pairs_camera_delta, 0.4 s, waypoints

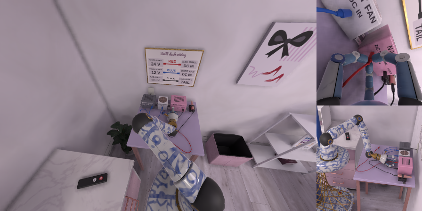R 130 45 945, 13 -52 84, 87 -35 -35, 10, tips 0 -12 133, 13 7 132, -11 6 133. Base. Head 4 46. Camera 744, 0 -70 -72

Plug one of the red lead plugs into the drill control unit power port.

position x=+0 y=-2 z=+2 rotation rx=+0.1 ry=+0.0 rz=+0.0 grip=-10 thumb thumb_x=+0 thumb_y=+5 thumb_z=-2 index index_x=-5 index_y=-3 index_z=-3 middle middle_x=+7 middle_y=-4 middle_z=-4 | base forward=+0 left=+0 turn_left=+0.0
